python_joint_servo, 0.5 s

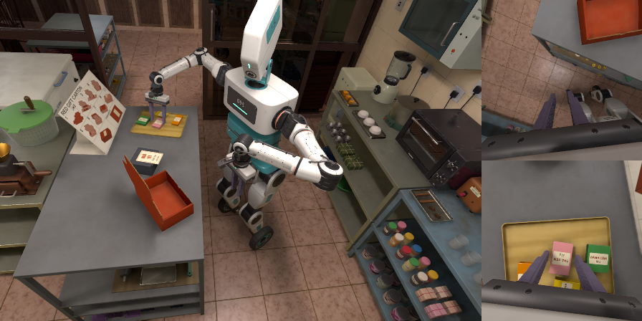R joints 112 104 -125 105 87 -70 -34, 331 -522 41, 14 10 -98, 58 -81 0, 65. L joints 109 65 -99 130 101 -91 64, 341 250 185, 0 0 -100, 0 -100 0, 30. Torso joints 386. Base. Camera 828 751 1073, -49 -50 -71, -78 62 9
right.servo_j([1.961, 1.817, -2.180, 1.833, 1.520, -1.225, -0.587])
right.gripper.move(0.065)
left.servo_j([1.899, 1.126, -1.734, 2.263, 1.764, -1.582, 1.125])
left.gripper.move(0.030)
torso.move(0.386)
base.move(0.000, 0.000, 0.000)

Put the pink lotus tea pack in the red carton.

right.servo_j([1.852, 1.786, -2.163, 1.816, 1.535, -1.127, -0.588])
left.servo_j([1.902, 1.126, -1.732, 2.263, 1.768, -1.586, 1.125])
torso.move(0.385)
